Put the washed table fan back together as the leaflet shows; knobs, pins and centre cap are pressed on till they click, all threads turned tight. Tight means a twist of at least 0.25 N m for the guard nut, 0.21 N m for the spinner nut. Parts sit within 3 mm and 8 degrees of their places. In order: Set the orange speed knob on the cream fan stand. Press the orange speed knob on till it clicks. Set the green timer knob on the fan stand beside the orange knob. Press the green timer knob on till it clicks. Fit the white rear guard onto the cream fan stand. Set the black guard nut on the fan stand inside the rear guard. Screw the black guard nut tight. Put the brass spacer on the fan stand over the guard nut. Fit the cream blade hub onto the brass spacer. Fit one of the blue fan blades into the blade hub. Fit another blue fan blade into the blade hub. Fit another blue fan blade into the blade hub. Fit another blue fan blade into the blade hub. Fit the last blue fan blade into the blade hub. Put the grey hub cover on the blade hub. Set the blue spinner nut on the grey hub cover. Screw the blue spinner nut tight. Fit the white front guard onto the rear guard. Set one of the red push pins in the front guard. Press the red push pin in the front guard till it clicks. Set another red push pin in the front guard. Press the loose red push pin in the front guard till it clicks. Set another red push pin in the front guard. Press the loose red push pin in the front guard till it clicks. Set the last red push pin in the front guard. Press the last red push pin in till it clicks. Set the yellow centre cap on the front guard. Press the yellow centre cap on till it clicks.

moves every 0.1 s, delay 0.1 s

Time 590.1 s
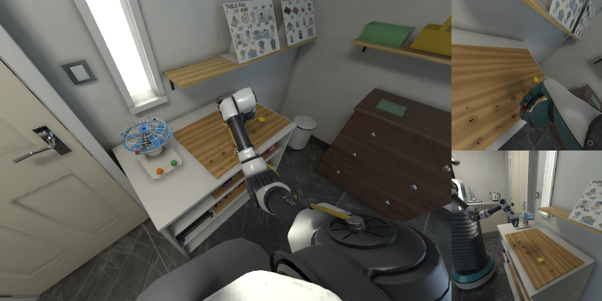C549 R524627406500600499534501594005t515536624i524557626m506556625r490543556l478542551e531610312 E474547

R499491501500520499500
R500495499501509500500
hold
hold
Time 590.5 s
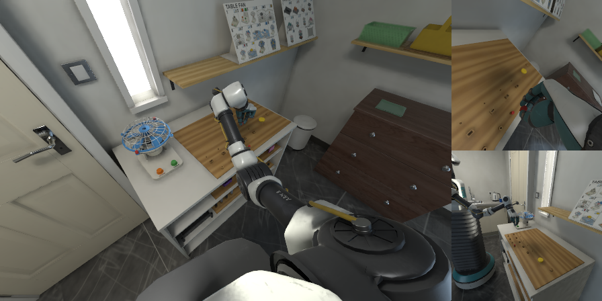C549 R524624407500600500555500584005t515536624i523557626m506556625r490543556l478542551e527608314 E474547

hold
R499498499 B501502504
B502506516
B504513533
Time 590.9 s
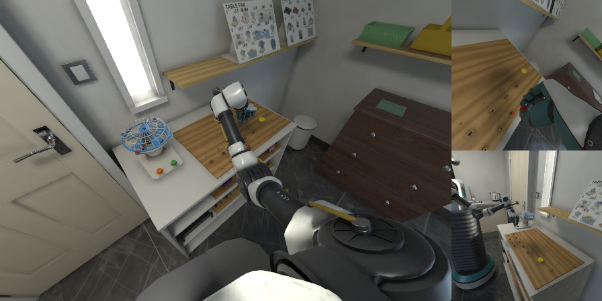C549 R524624407500600500554500584005t515536624i523557626m506556625r490543556l478542551e525607314 E474547

B506520550
R496498498500500499500 B507526562
B508529570
B508529571
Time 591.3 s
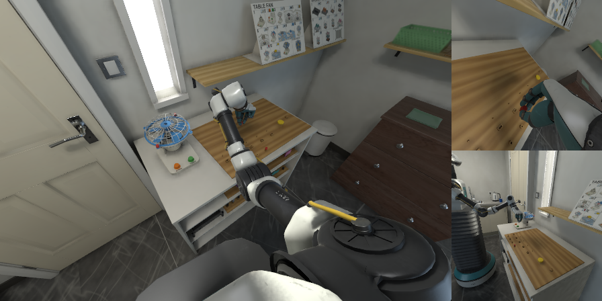C549 R523624406500600500554500584005t515536624i523557626m506556625r490543556l478542551e521607314 E474547

B508527567
B507524558
B505518545
B503511529
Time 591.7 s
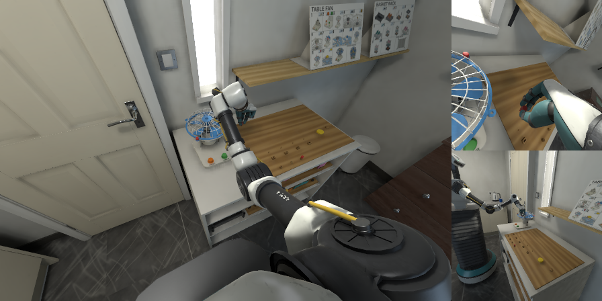C549 R525624407501600500554500584005t515536624i523557626m506556625r490543556l478542551e526608314 E474547

hold
R502498499
hold
hold
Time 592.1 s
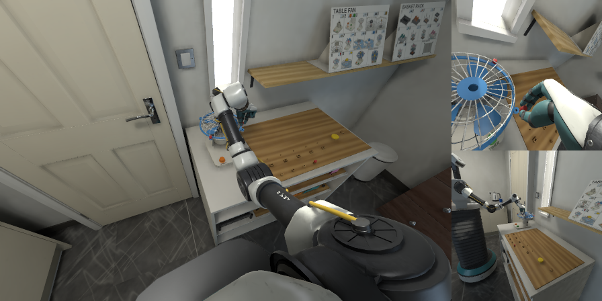C549 R525624407501600500554500584005t515536624i523557626m506556625r490543556l478542551e527608314 E474547

hold
hold
hold
hold
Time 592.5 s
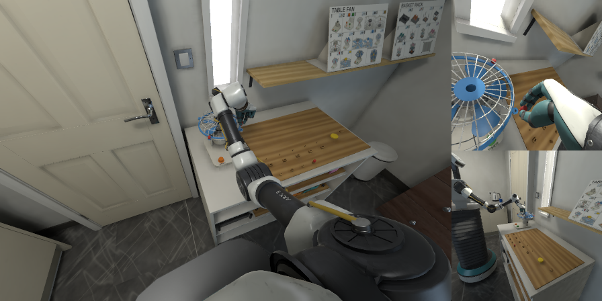C549 R524624407500600500554500584005t515536624i523557626m506556625r490543556l478542551e527607314 E474547

hold
R502506500t500509497m500498499
R502513500501501500500
R502513500
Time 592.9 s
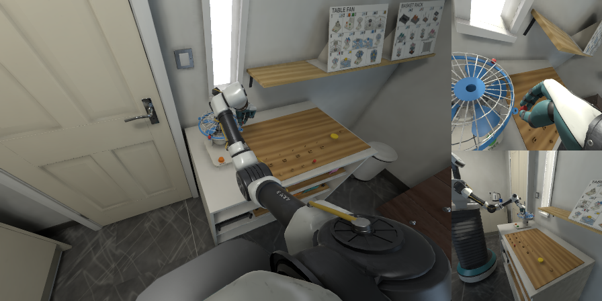C549 R524626407500600500554500584005t515536624i523557626m506556625r490543556l478542551e527608313 E474547

hold
hold
hold
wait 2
R498503499500500498500t502513496i499491497m500495498
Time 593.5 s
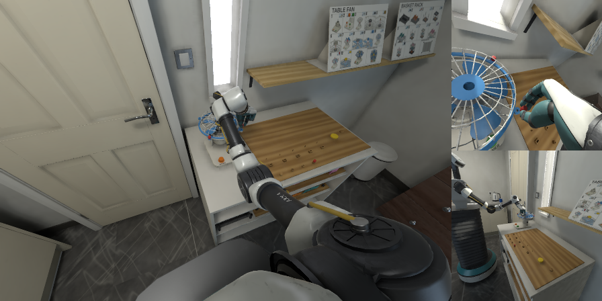C549 R525628407500600501555499583005t514536624i523557626m506556625r490543556l478542551e528609313 E474547

R497507500499500496500t503515496
R497510500
R499507499m500495498
R500504499t502514495i497490496
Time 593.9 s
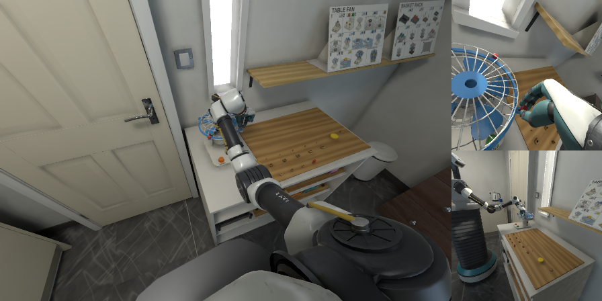C549 R524631408504600500555498584004t515537625i525556626m506556625r490543556l478542551e526609313 E474547

hold
hold
hold
R500503498
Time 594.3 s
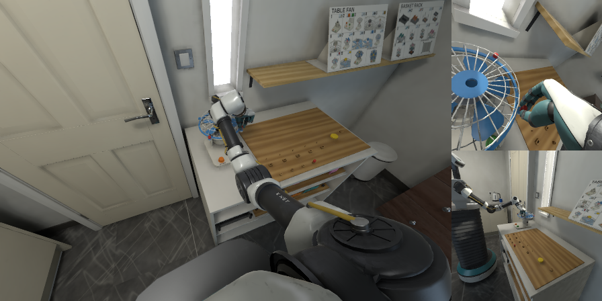C548 R524632408504600500555498584004t514537624i524556626m506556625r490543556l478542551e526609313 E474547

R500505498
R500507498
R500508498
hold
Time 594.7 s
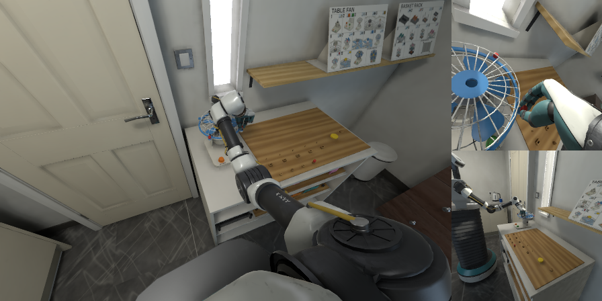C548 R524632408504600500555498584004t514537624i524556625m506556625r490543556l478542551e526609313 E474547

hold
R500504498
R500503498t503511497i498493498m500496499
Rt501504499i499498499m500499499
Rt500499500i500501500m500501500
Rt500497500i500503500m500503500
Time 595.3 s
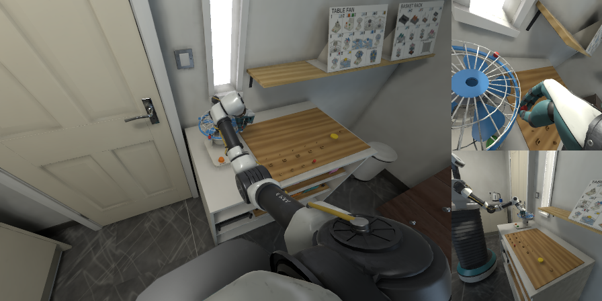C548 R524633408504600500555498584006t514536625i524557626m506556625r490543556l478542551e526609313 E474547

Rt500495500i500505500m500505500
Rt501494499i500506499m500507500r500498503l501498503
Ri500507500r500499503l500499503
Rt501498500i500507501m500502501r500498506l501498506
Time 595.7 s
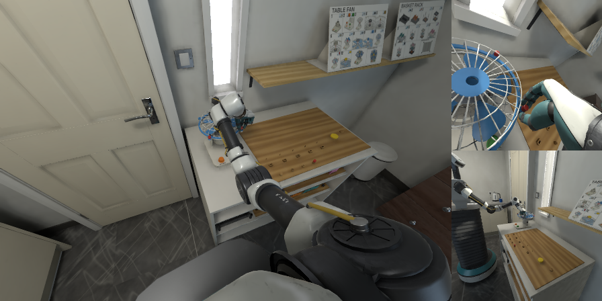C549 R524634408504600500555498584018t515530624i524563625m506563625r490542558l478541553e526609312 E474547

R500497498i500502500r500499504l500499504
R500492499500500501500t500501500i500499500
R500488499500500502500t500501500i500498500r500500502l500500502
R500484499501500503500r500500502
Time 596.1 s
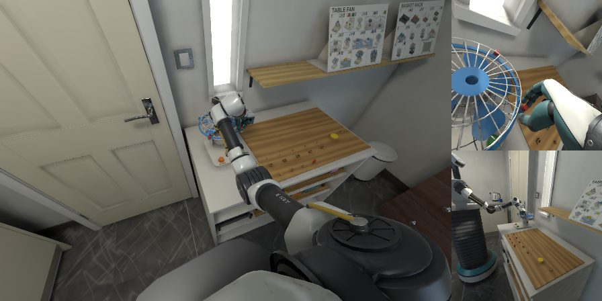C549 R524633408503600499555499584019t515530624i524565625m506563626r490541562l478540557e527609312 E474547

R501486498501500503500i500499500r500500502l501500502
R501490499r500500502
R500494499
Rl500500501
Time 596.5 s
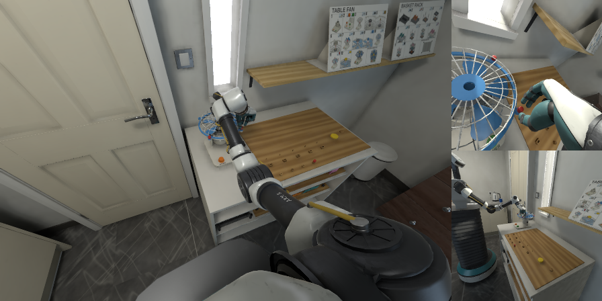C549 R525629408500600500555500583018t515530624i524564625m506563626r490541565l479540559e527608313 E474547

Rr500499501
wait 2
R500502500496500502500
R501505502492500504500t500505500i500495500m500494500
R502504502493500504500
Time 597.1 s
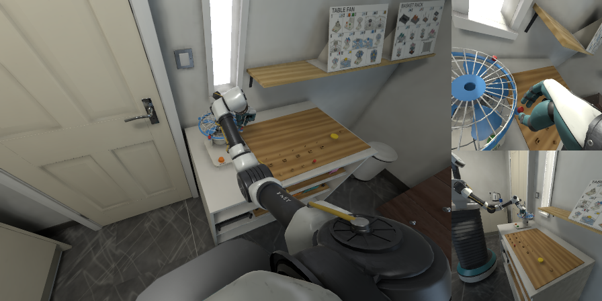C549 R524629408500600499555501584018t515530624i524563625m506563626r490540566l478539560e527608314 E474547

Rt500505500i500495500m500494499
Rt500504500i500495500m500494499
Rt500499500i500495500m500494500
Ri500494500
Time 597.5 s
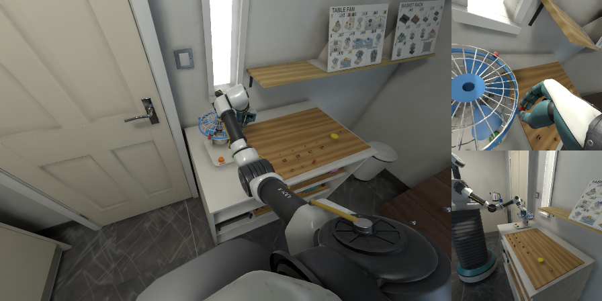C549 R525631408496600493555508583006t515535625i524557626m506555625r490540566l478540560e528605316 E474547

Rt500505498i499498499m500499499
R499499499t501511497i499498498m500500498r500501498l501500498
Rm500499499r500500497
R499499498502500499500i499497499m500498499r500500497l501500497
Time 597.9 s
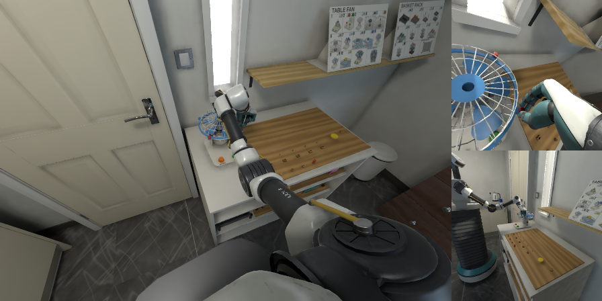C549 R525631409496600493555508583004t515536624i524556625m506554625r490540565l479540559e528605316 E474547

R499499497504500498500r500500497
R498499496506500497500m499496498r500501498l500500498
R498499496505500497500i499496499
R498499496504500498500
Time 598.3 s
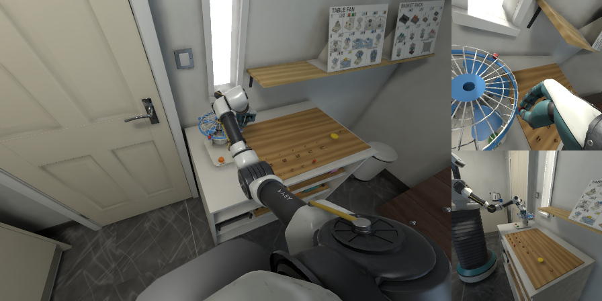C549 R525631408498600497555504583002t515538624i524556625m506554625r490540562l479540556e528607314 E474547

Rm500498499
R499500498
Rt500505499m500499500
Rt500506498i499495498r500500499
R499502498t501507498m500498499l500501499
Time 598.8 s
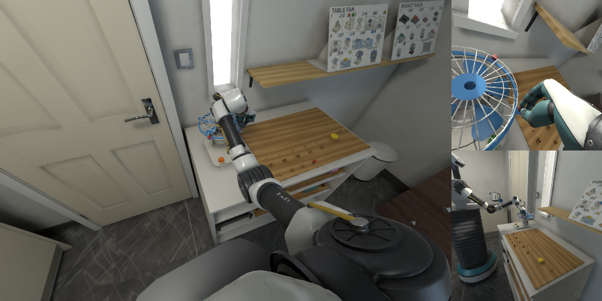C548 R524630408500600501555500583000t515541623i523555625m506551624r490541561l479540556e528609313 E474547

R499506497t501508498i499494498r500501498
R499507496t501508497m500497498r500501498l500501498
R499507496t501509497i499494498r500501498
Rt501510496i498493497m500496498r500501498l500501498
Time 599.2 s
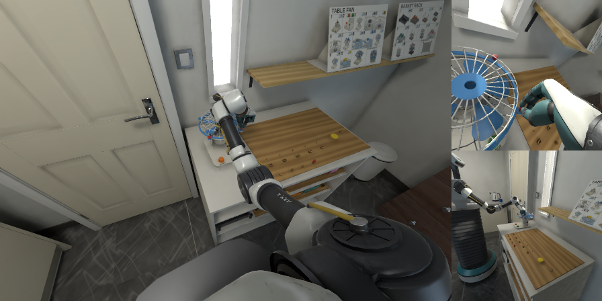C548 R524631408500600501555499583000t516543622i524554625m506550623r490542559l478541554e528609313 E474547

Rr500501498l500501498
R499506497r500501498
Rt501509497
R499506496r499501498l500500499
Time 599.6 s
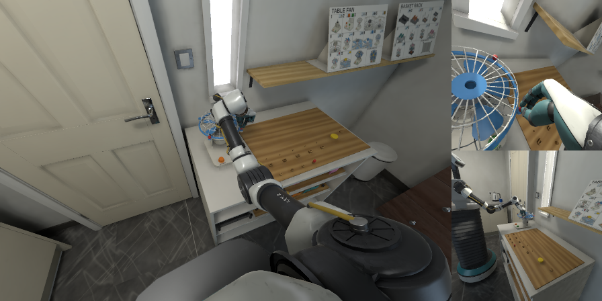C548 R524631408500600502555499583000t516543622i523555625m506550623r490543557l478542552e528609313 E474547

hold
R499506495t501508497
R498506495
hold
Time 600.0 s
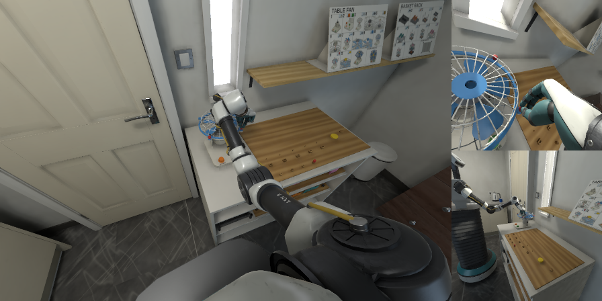C548 R524631408500600502555499583000t516544623i523555625m506550623r489543556l478542551e528610312 E474547

hold
hold
R499508495
R499510494
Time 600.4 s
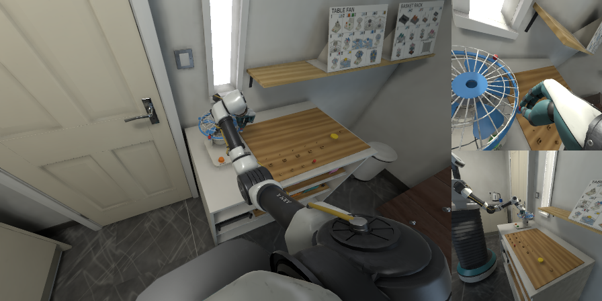C548 R524631408500600502555499583000t516544623i523555625m506550623r489543556l478542551e528610312 E474547

R499511494
R500513494
hold
hold
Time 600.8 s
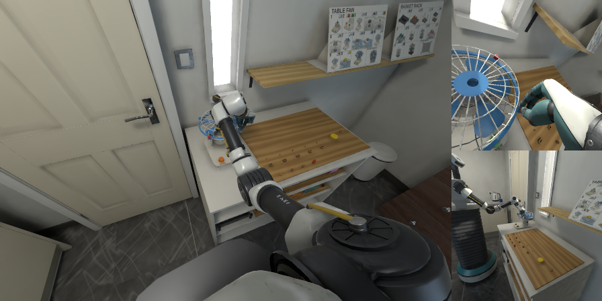C548 R524631407499600503555498583000t516543623i523555625m506550623r489543556l478542551e528611312 E474547

R501512497497500499500
R501513497
R502514497
R502516496
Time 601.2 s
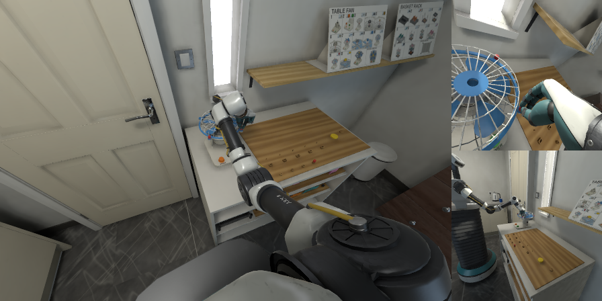C548 R524631408500600502555498584000t516543623i523554625m506549623r489543556l478542551e528610313 E474547

hold
hold
hold
R500508497
R500503498
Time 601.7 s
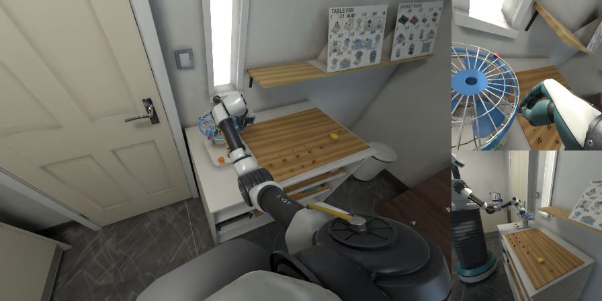C548 R524632408500600502555498584000t516544622i523554625m506550623r489543556l478542551e528611312 E474547

R500499498
R500494499i499493498m500498499
R500488499t500502499i500498499m500502500r500499502l501500501
R500481500t499491501i500507500m500511501r501498505l501499503
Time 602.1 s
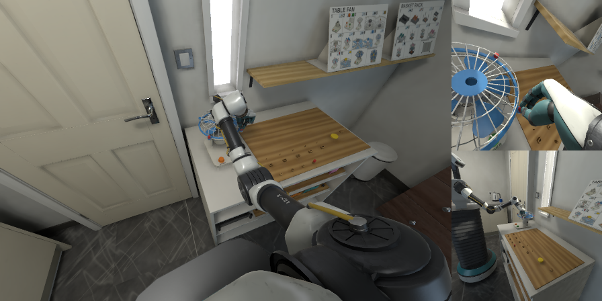C549 R524631407500600500555500584000t516544622i523553625m506550623r489543556l478542551e528610312 E474547

R499478500t499483502i501513501m500516502r501496507l501498507
R499480501t499484502i500513501m500514502r500498507l500498504
R499487500m500508501
Rr500501503l500500502
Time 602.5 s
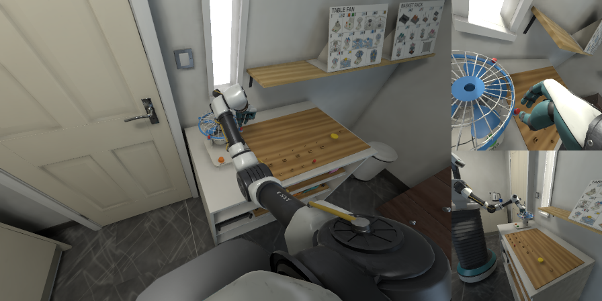C549 R524625408500600500555500584022t515529624i524566625m506566625r490540564l478540557e527607314 E474547

R500498499r500500502
Rt500499500
Rl501500501
R508501496500502500500t500501500i500499500m500499500
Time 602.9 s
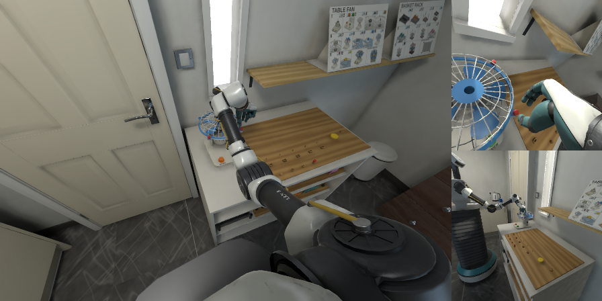C549 R524624408500600500555500584026t515527624i524567625m506567625r490540566l478540558e527607314 E474547

R524506492500506500500t500501500
R543513488500511500500l500499501
R556516486500514500500
R561518484500516500500
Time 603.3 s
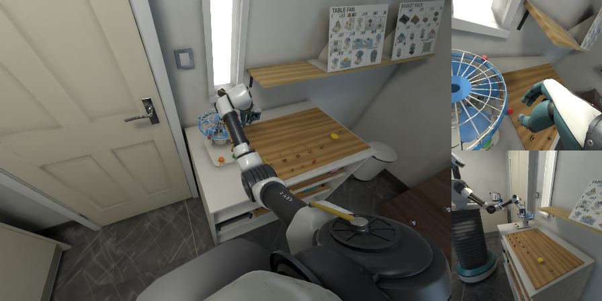C549 R535628405500600500562500578024t515527624i523566625m506566625r490540566l479539559e537611312 E474547

R562518483500516500500
R563519483500517500500
R563518483500516500500
R562518484500516500500
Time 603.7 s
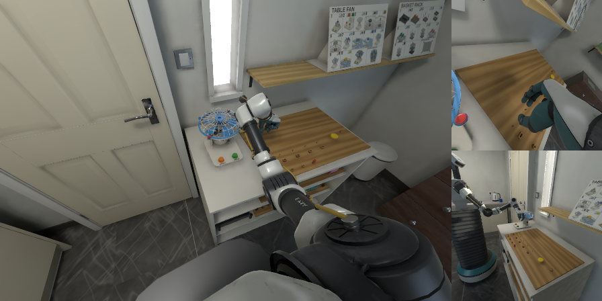C549 R555634400500600500575500566024t515527624i523566625m506566625r490540566l479539560e549614309 E474547

R562518483500516499500
R562518483500516499500
R563518483500516499500
R562518484500516500500
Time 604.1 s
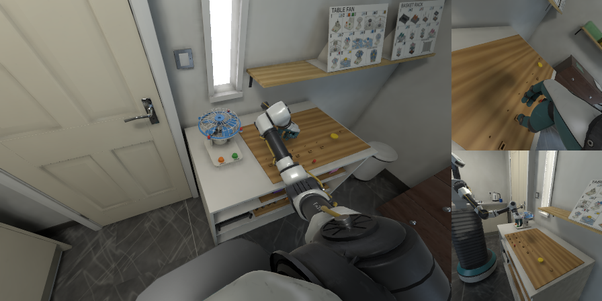C549 R581643394500600500589500546024t515527624i523566625m506566625r490540566l479539560e571613303 E474547

R562518484500517500500
R562518484500516500500
R563518483500516500500
R559517484500515500500
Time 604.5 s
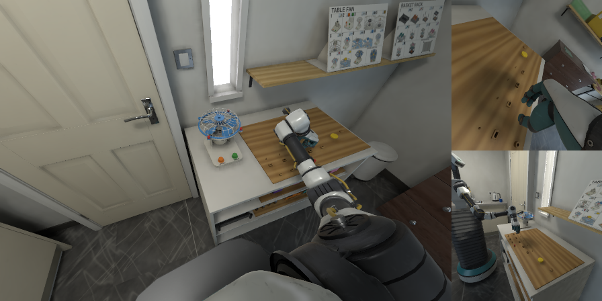C549 R605650389500600500596501527024t515527624i523566625m506566625r490540566l479539560e583608300 E474547

R552515486501514499500
R538511489501510499500
R519505493
hold
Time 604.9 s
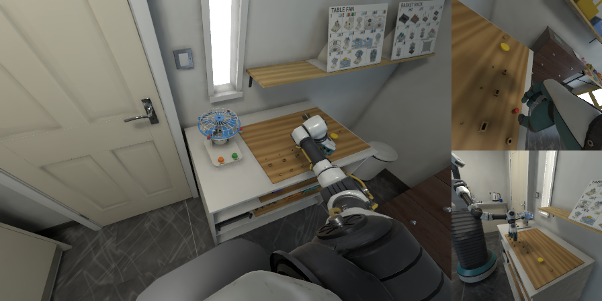C548 R622656385500600500599500512024t515527624i523566625m506566625r490540566l479539560e587606300 E474547

R499497499
hold
hold
hold
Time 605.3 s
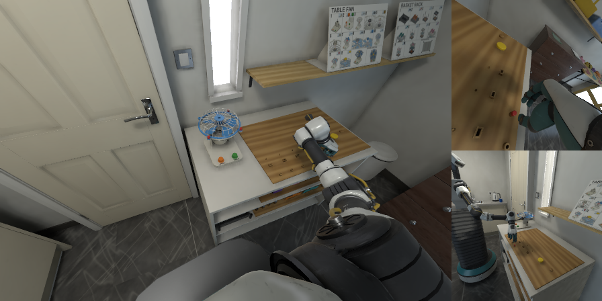C548 R623656384500600500599500511024t515527624i523566625m506566625r490540566l479539560e588605300 E474547

hold
R498498499500501500500
hold
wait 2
R499508499
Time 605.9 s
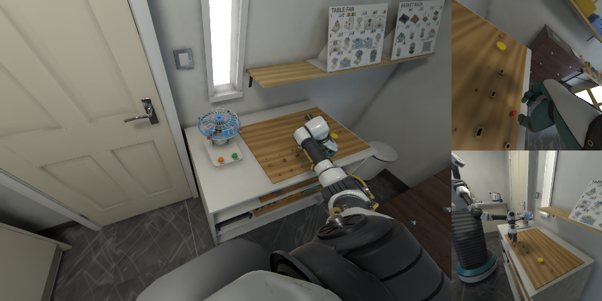C549 R623656384500600500600500510024t515527624i523566625m506566625r490540566l479539560e587605300 E474547

R499518499
R498524499
R498521499
R499518499
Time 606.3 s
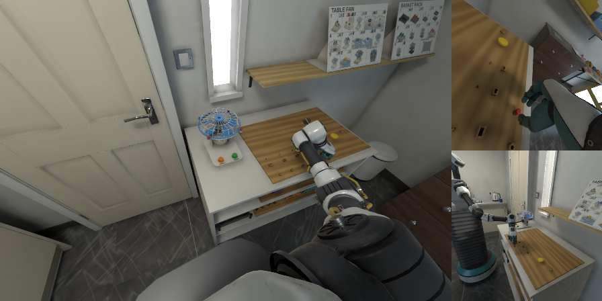C549 R623664385500600500599500510024t515527624i523566625m506566625r490540566l479539560e583608301 E474547

R499516498
R499510498
hold
hold
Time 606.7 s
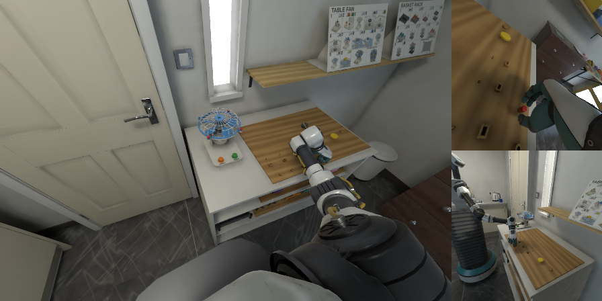C549 R623669384500600500599500510024t515527624i523566625m506566625r490540566l479539560e581609302 E474547

R500497499t500505500i500495500m500495500
hold
Ri500495500m500495500
Rt500504500i500495500m500495500
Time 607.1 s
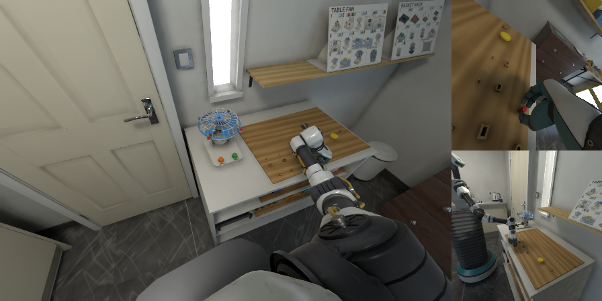C548 R623669385500600500599500510015t515532624i524562625m506561625r490540566l479539560e580609302 E474547

Rt500504500i500495500m500495500
Rt500504500i500495500m500495500
Rt500504500i500494500m500495500
Rt500501499i500499499m500499499
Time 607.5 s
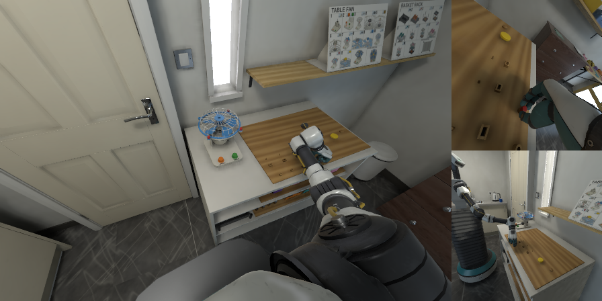C548 R623669385500600500599500510007t515534625i524557626m506557626r490540566l479539560e581609302 E474547

Rt500506498i499498499m500498499r500501499l500501499
Rt501510497i499497498m500497498r500500497l501500497
Rl501501497
Ri499495498m500496498r500500497
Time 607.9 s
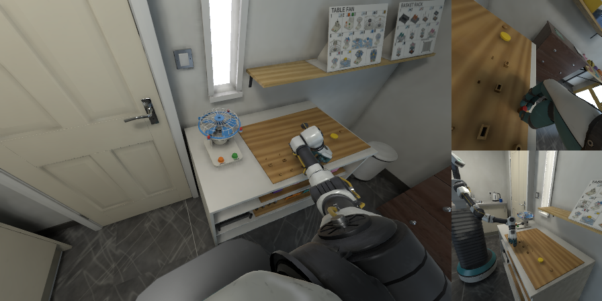C549 R623669385500600500599500510006t515536624i524557625m506557625r490540564l479539558e581609302 E474547

Rr500500497l501501498
Rr500500497l500500498
Rr500500497l500500498
hold
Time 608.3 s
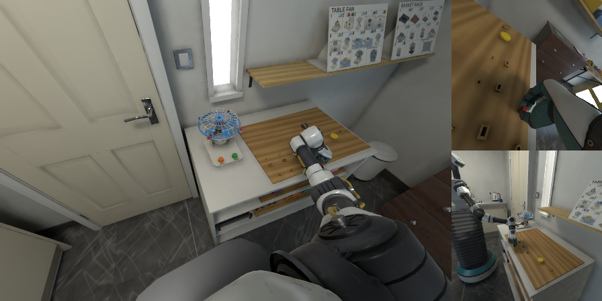C548 R623669385500600500599500510006t515536624i524557625m506556625r490540560l479540554e580609302 E474547

R499493498r500501497l500501498
R499485498
R500475498
R499467499r500501498l500501498
R495460500500498500500
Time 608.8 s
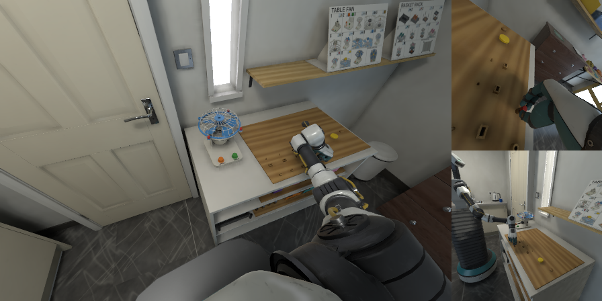C549 R623664384500600500599500510006t515536624i524557625m506556625r490541558l478541553e585607301 E474547

R487456502500496500500
R477457504500493500500r499501499
R469461506499491500500
R464466507499489500500
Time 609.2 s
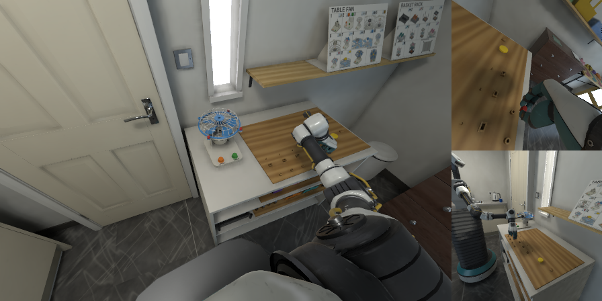C548 R617649386500600501599500516006t515536624i524557625m506556625r490542556l478542551e589604299 E474547

R462467508500489500500
R462468508500489501500
R462468508500489501500
R463468508500489500500
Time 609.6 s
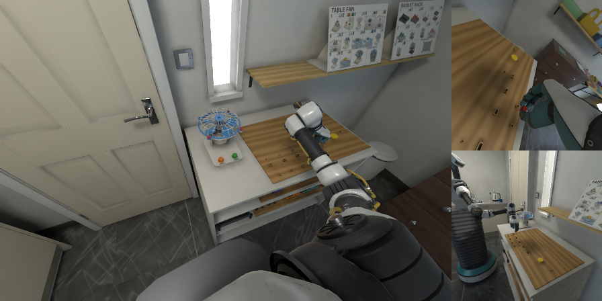C548 R604637389500600500595500530006t515536624i524557625m506556625r490542556l478542551e586605302 E474547

R462469507500489500500
R462468508500489500500
R462468508500489500500
R465469507500489500500
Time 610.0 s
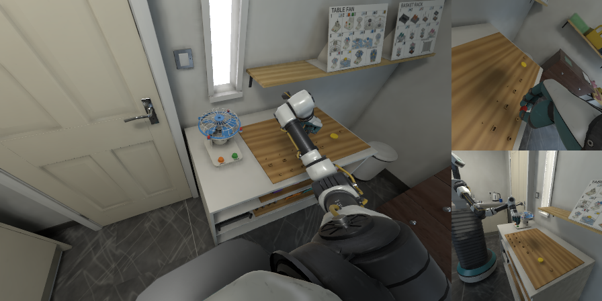C549 R592627391500600500591500541006t515536624i524557625m506556625r490542556l478542551e581606305 E474547

R469474506500491500500
R478480504500493500500
R488489501
hold
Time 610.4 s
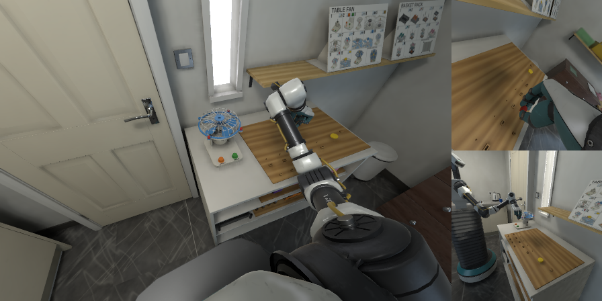C549 R580617394500600500585500553006t515536624i524557625m506556625r490542556l478542551e571606311 E474547

hold
hold
R499498499 B500500501
B500499509
